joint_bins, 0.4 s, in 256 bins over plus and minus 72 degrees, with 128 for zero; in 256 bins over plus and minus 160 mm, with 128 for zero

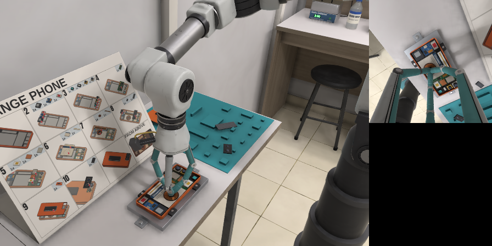R joints 78 -6 -106 78 -99 73 -29, 371 211 36, 0 0 -100, 45 -89 0, 0, tips 0 -5 195, 3 2 195, -4 1 195. Torso joints 434. Base. Camera 50 680 626, 43 -70 -56, -84 -54 3

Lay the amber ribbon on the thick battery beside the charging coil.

131 138 128 137 127 134 173 23 128 105 139 155 143 143 100 144 143 128 128 128 128
